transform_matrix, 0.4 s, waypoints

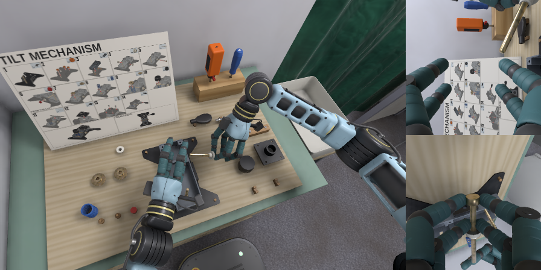R 455 -12 110, -35 43 -83, -93 -4 37, 12, tips 19 -15 130, 19 14 130, -19 9 131, -19 -10 131. L 471 116 182, 86 -50 -4, -4 0 -100, 59, tips 19 38 131, 19 -37 131, -19 -37 131, -19 38 131. Base. Camera 253 182 692, 42 -25 -87, -33 -94 11
right matrix: -0.128 -0.929 -0.346 0.455 -0.900 -0.037 0.434 -0.012 -0.416 0.367 -0.832 0.110; gripper: 0.012; thumb: 0.019 -0.015 0.130; index: 0.019 0.014 0.130; middle: -0.019 0.009 0.131; ring: -0.019 -0.010 0.131
left matrix: -0.503 -0.044 0.863 0.471 -0.864 0.004 -0.503 0.116 0.018 -0.999 -0.040 0.182; gripper: 0.059; thumb: 0.019 0.038 0.131; index: 0.019 -0.037 0.131; middle: -0.019 -0.037 0.131; ring: -0.019 0.038 0.131
base: 0.000 0.000 0.000

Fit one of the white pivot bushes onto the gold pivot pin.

right matrix: 0.010 -0.997 -0.080 0.444 -0.999 -0.013 0.036 -0.049 -0.037 0.079 -0.996 0.055; gripper: 0.000; thumb: 0.019 -0.006 0.127; index: 0.019 -0.001 0.124; middle: -0.019 -0.005 0.124; ring: -0.019 0.007 0.123
left matrix: -0.361 -0.587 0.725 0.473 -0.675 -0.373 -0.637 0.134 0.644 -0.719 -0.262 0.165; gripper: 0.060; index: 0.019 -0.038 0.131; middle: -0.019 -0.038 0.131
